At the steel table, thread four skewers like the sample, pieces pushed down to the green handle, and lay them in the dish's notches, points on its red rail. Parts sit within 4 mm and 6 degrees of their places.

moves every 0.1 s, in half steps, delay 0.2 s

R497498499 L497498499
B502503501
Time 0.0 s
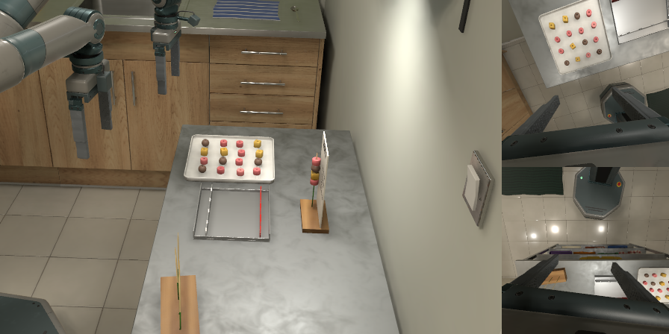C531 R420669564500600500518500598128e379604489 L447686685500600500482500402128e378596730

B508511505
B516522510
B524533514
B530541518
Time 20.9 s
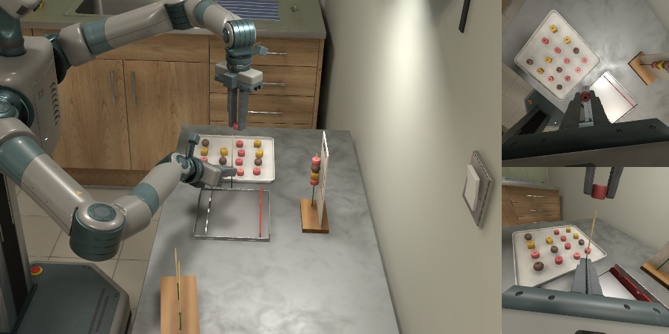C531 R496733640556544570578500438001e427693515 L498698643500600500578500438021e456638716

L480504479
L484508486
L490516494
L495524498
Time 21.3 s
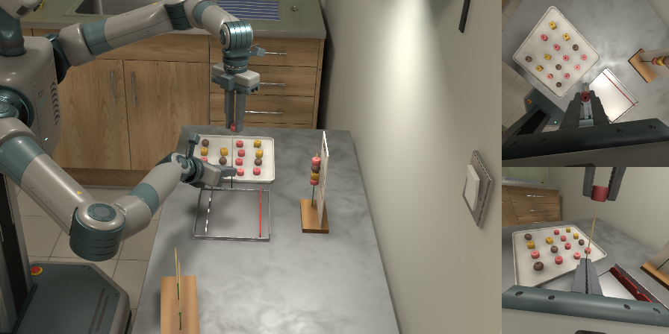C531 R496733640556544570578500438001e427693515 L497698641500600500578500438021e456638715

L496530502
L498530501
L496520502
L498510501
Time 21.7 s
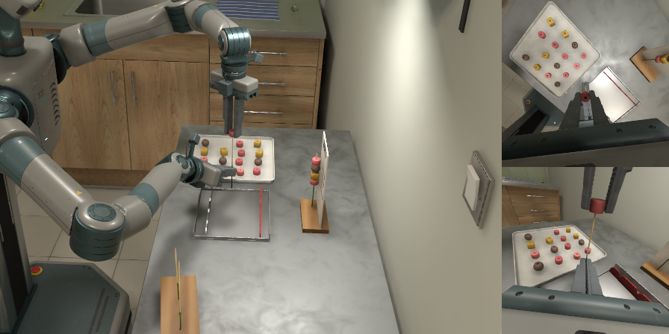C531 R496733640556544570578500438001e427693515 L496703639500600500578500438021e457640715

hold
hold
L499498503
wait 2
R498502501
L498498501500500500510
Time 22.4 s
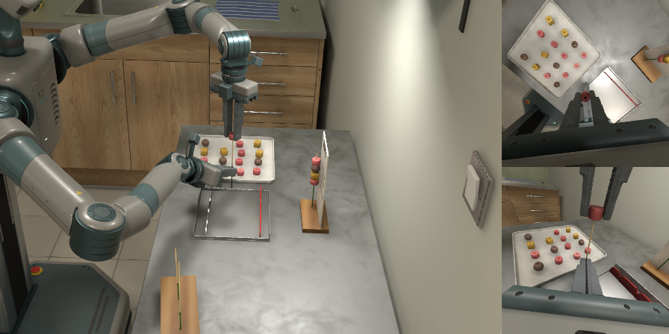C531 R496733640556544570578500438001e427693515 L496704639500600500578500438021e458641715

hold
hold
hold
L497492504
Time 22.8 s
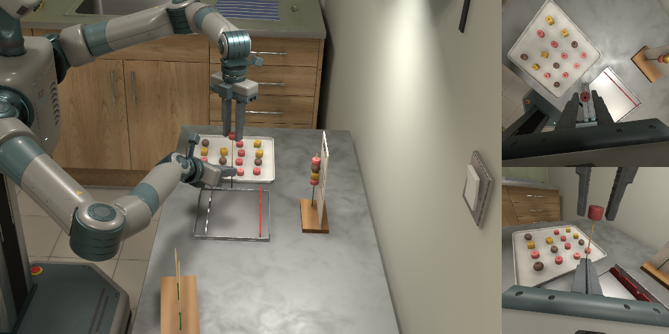C531 R496733641556544570578500438001e427693515 L496704639500600500578500438031e458641715

L497474504
L497462504
L499468503
hold
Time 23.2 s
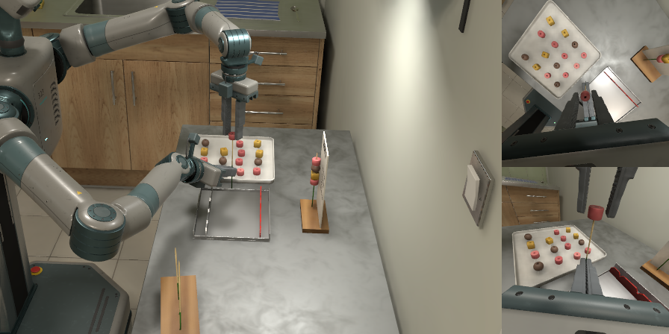C531 R496733640556543570578500438001e427693515 L496702639500600500578500438031e457641715

hold
hold
L496498502500500500477
hold
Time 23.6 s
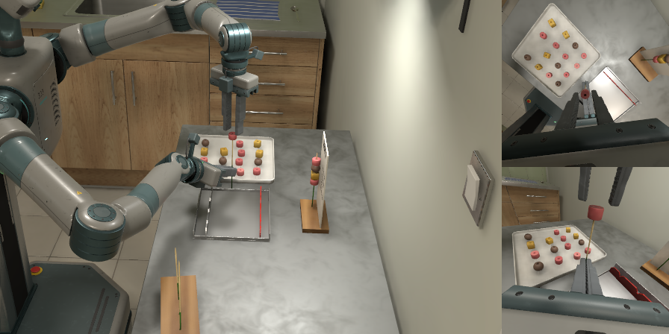C531 R496733640556543570578500438001e427693515 L496699639500600500578500438031e457639715

hold
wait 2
L499510503
L499524503
L499536503
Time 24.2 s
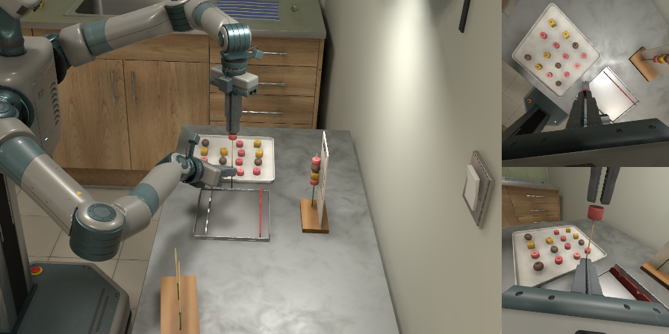C531 R496733640556543570578500438001e427693515 L495699639500600500578501438007e457639715

L499538503
L496540502
L499546503
L499550503
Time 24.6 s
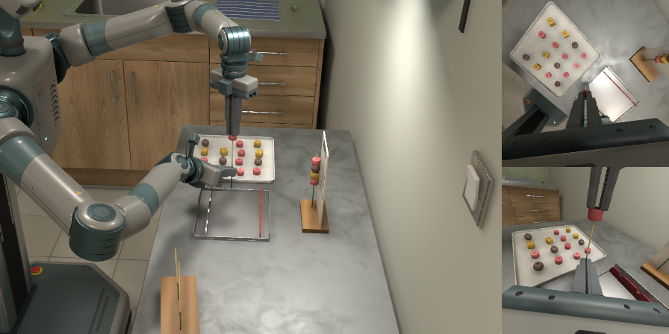C531 R496733640557543570578499437001e427694515 L496701639500600500578500438007e457641715

L501552502501500502500
L500554504
L500556504
L500558504
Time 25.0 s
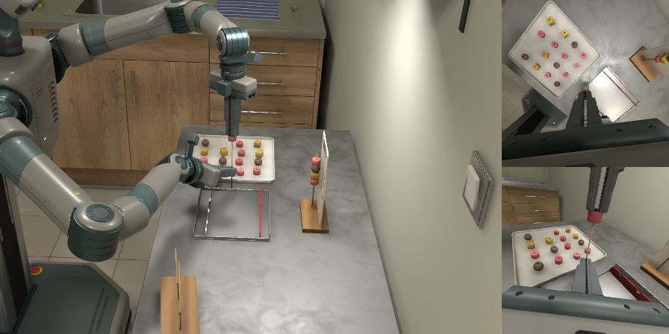C531 R496733640557543570578499437001e427694515 L495702639501600500578499438007e458641715

L500560504
L499562503
L499562503
L499564503
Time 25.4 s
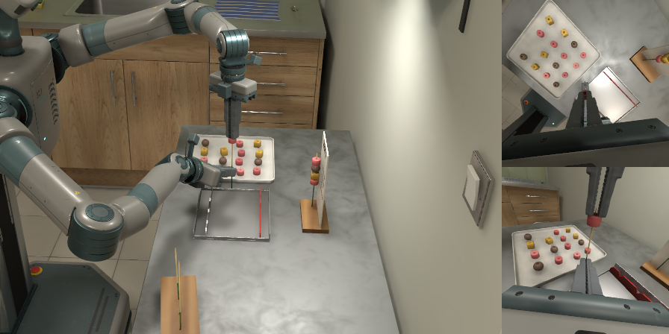C531 R496733640557543570578499437001e427694515 L495704639501600499578499438007e458643716

L499564503
L500566504e507526501
L500566504e507528501
L500566504
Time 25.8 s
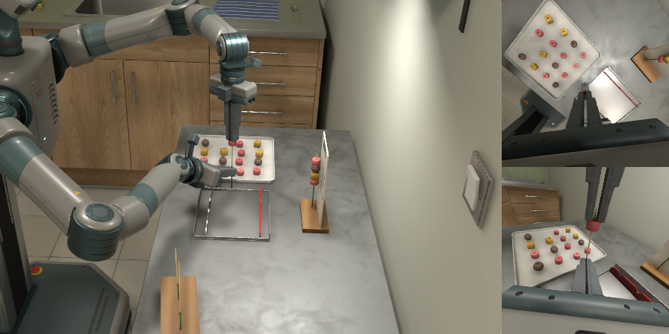C531 R496733640557543570578500437001e427694515 L495706639501600499578499438007e458644716

L499568503
L499568503
L499568503
L500568504
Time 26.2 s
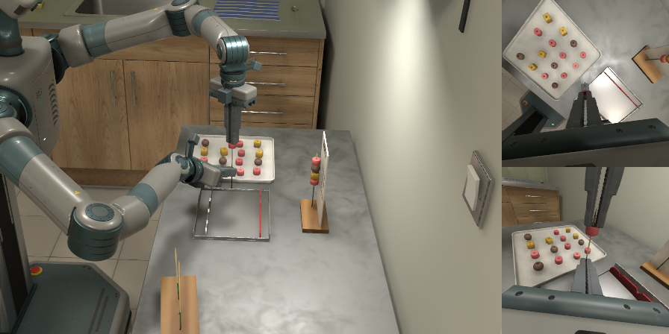C531 R496733640557543570578500437001e427694515 L495708639501600499578499438007e458644716

L500568504
L500568504
L500568504
L500570504
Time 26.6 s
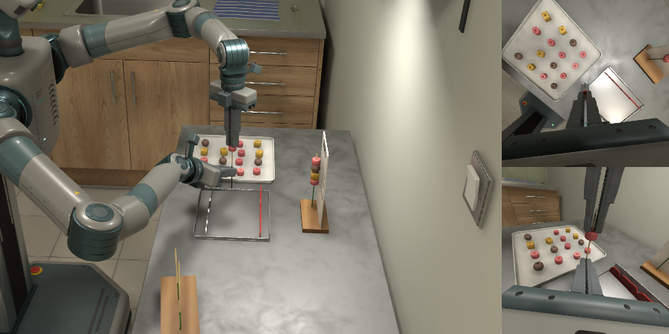C531 R496733640557543570578500437001e427694515 L495710639501600499578499438007e459645716

L498570505
L498570505
L498570505
L499570503
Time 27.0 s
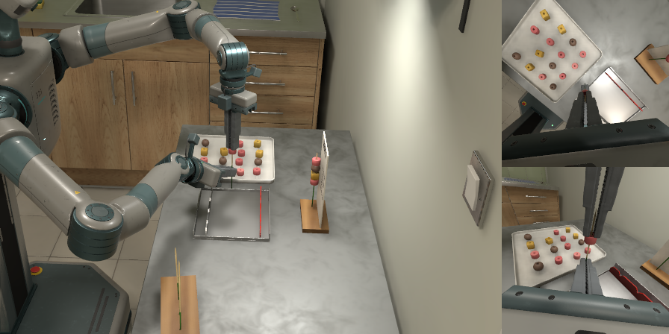C531 R496733640557543570578500437001e427694515 L496713639501600499578499438007e459647716

L499570503
hold
hold
hold
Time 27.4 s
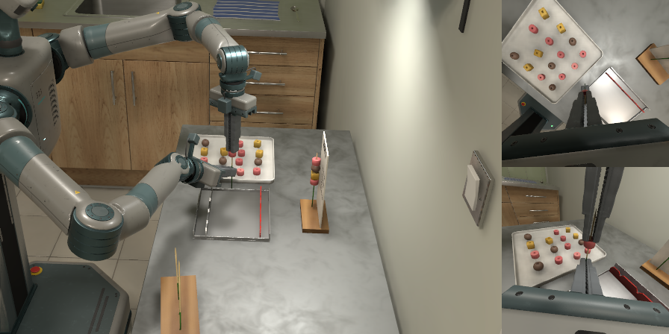C531 R496733640557543570578500437001e427694515 L496715639501600500578499438007e459648716

hold
hold
hold
hold
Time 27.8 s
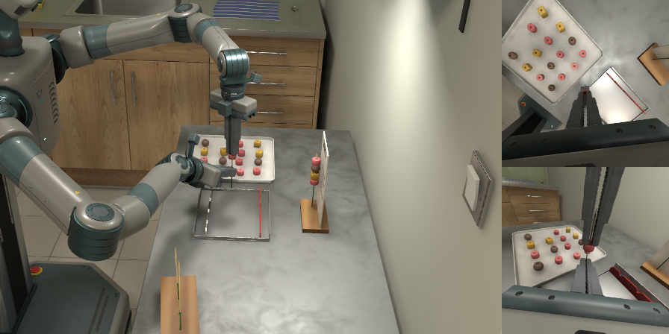C531 R496733640557543570578500437001e427694515 L496717639501600500578499438007e460649716

hold
L497544504
L497548504
L497552504
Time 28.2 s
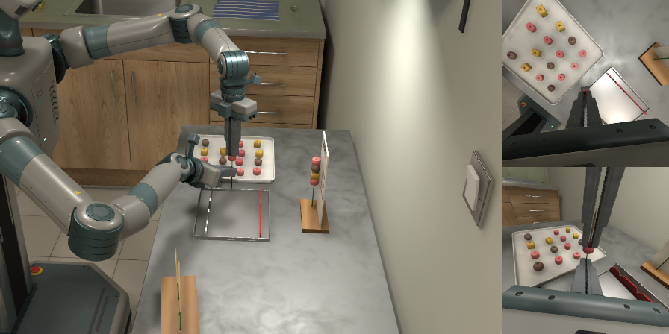C531 R496733640557543570578500437001e427694515 L496718639501600500578500438007e460649716

L499554503
L500556504
L500558504
L500560504
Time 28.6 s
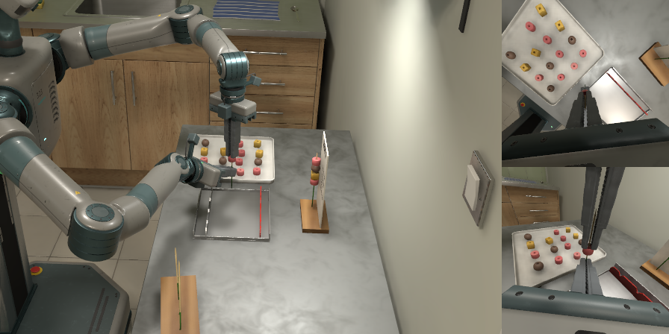C531 R496733640557543570578500437001e427694515 L495719639501600500578499438007e460650716

L500562504
hold
hold
hold
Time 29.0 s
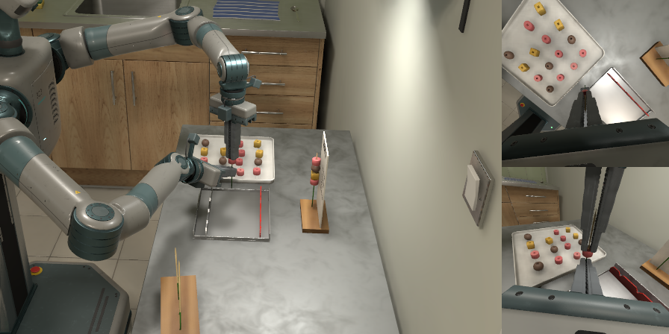C531 R496733640557543570578500437001e427694515 L496720639501600500578499438007e460651716

L497544504
L497514504
L497486504
L499478503e496482497
